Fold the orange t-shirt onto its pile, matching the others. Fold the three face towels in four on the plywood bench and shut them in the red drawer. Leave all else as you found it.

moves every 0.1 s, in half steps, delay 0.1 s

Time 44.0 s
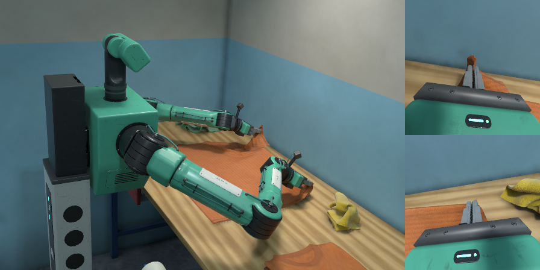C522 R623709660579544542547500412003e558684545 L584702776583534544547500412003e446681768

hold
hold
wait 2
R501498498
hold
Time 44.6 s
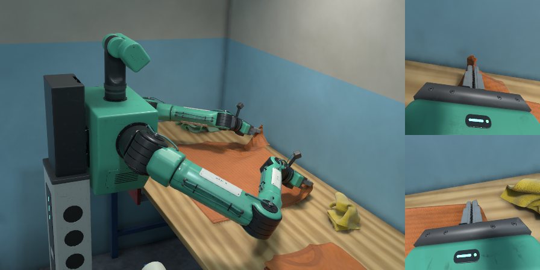C522 R623709660580544542547500412003e558684545 L584702776583534544547500412003e446680768

hold
R498498499
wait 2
R490494493503500495500 L484484492504500493500
R483488489505500491500 L468472483507500486500
R480486487506500488500 L461468480510500485500
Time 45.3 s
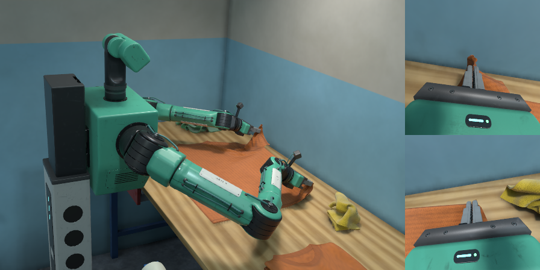C522 R622709659580542542547500412003e557684545 L583701775584532544547500412003e445681769

R479486489506500488500 L462466478508500484500e469508507
R481486488506500488500 L464468479508500484500
R481486488506500488500 L465468480508500484500
R481486488507500486500e491508486 L463470481508498484500
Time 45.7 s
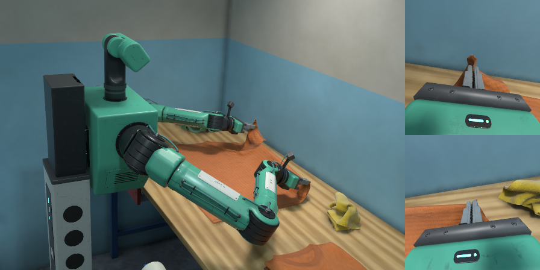C522 R618706657583533544547500412003e555687541 L575694771587520545546500411003e437683770

R481488488506500488500 L463468481508498484500
R477488488505500491500 L457474478507500486500
R475490487504500493500 L454480476506500489500
R473492486 L450482474506498489500
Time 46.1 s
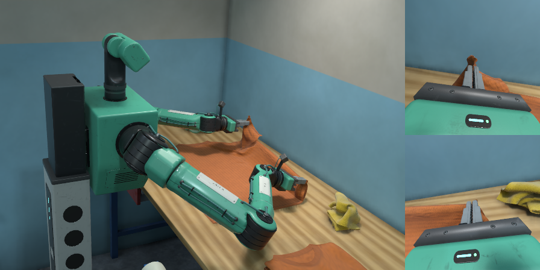C522 R614704655586524545547500412003e553688537 L567689767588508546546500411003e430686771

R474492484502500496500 L450482474506498489500e469504504
R473490486503502495500 L450482474506500489500
R475492487 L451484477505500491500
R475500487 L452498475
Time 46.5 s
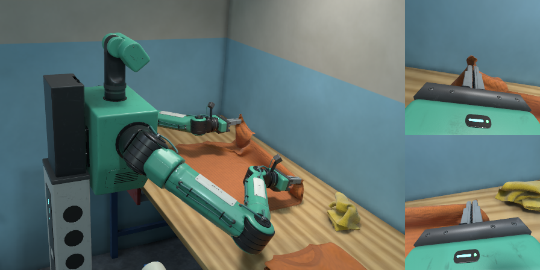C522 R609702652587520546547500411003e551689534 L556685761589499546546500411003e422687772

R478502486497500501500 L452510475499500502500
R478506486496500503500 L454518476499500506500
R477506488497500505500e500492491 L453520478499498506500
R477508488 L454520476497498505500
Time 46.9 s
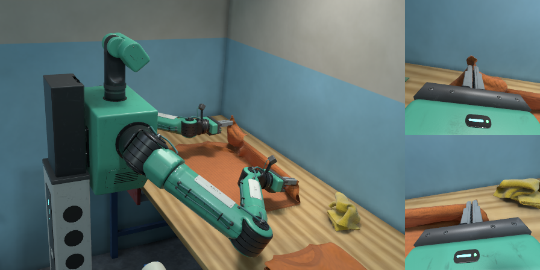C522 R604703649587521545546500411003e549690531 L546687756589499546546500411003e414688772

R477506488498500504500 L454520476497500505500e473492504
R478510486496500507500 L456522477496500507500
R480510487495500509500 L457526478494500511500
R480512490494500511500 L460530477494500512500
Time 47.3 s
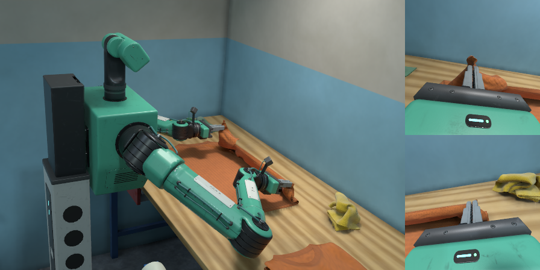C522 R600705647586525545546500411003e549689528 L537692751588504546546500411003e408687773

R479512489494500511500 L459530479494498511500
R480512487495500509500 L459530479494498511500
R480514487495500509500 L459530479494500512500
R479514489494500511500 L459534479492500516500
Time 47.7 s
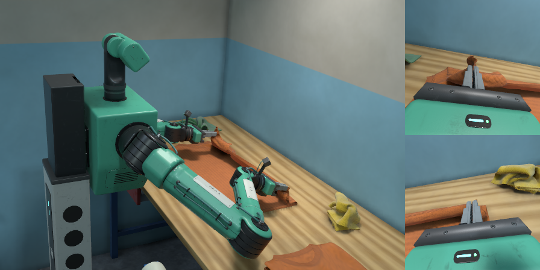C522 R595708644583533544547500412003e548688527 L528698746588514546547500412003e403686773

R479516489494500512500 L457540478489500521500e487486504
R480518487494500512500 L457542478487500525500
R481518488494500512500 L461538480487500525500
R488510494 L475524487
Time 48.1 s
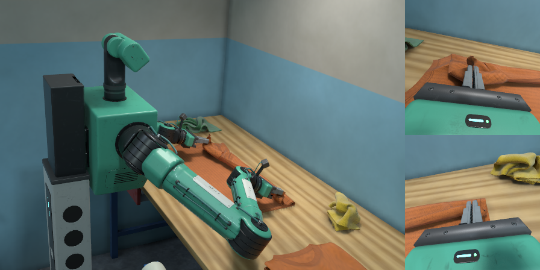C522 R591712642580542543547500412003e548687525 L519707742585530544546500411003e399684773

R495502497 L489508494497498505500
hold
hold
hold
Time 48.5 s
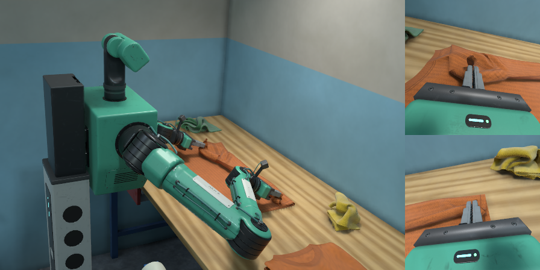C522 R589714642579546542547500412003e548687525 L516710740582538543547500412003e398683773

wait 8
R494504495496502503500 L491504495498500504500
R490508493495502504500 L482510491496500507500
R486508493496500507500e503492499 L477514488496500512500
R486508493496500507500 L477514488496500512500
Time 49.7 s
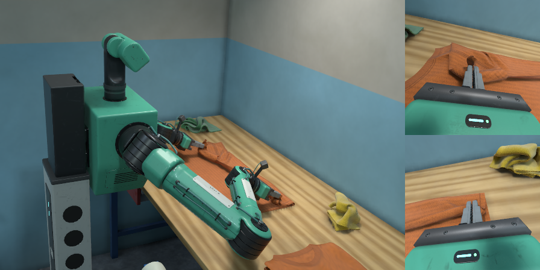C522 R589715641578548541546500411003e548687525 L515711739581540543547500412003e398683773

R486510493496500507500 L477514488495500509500
R486512493496500507500 L477514488495500509500
R485510490496500507500 L479514489494500511500
R485510490497500505500 L480514487494500511500
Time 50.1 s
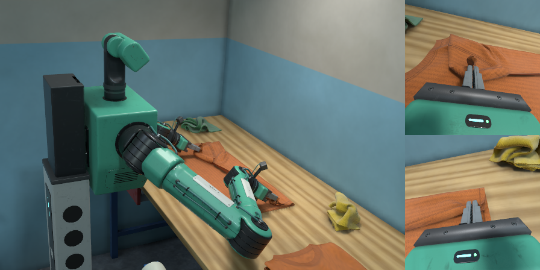C522 R586717640575553540546500411003e548686524 L510715737578547541546500411003e396682774

R484510492497500505500 L478514486494500511500
R486510493496500507500 L480514487494498511500
L486510493
R497502496
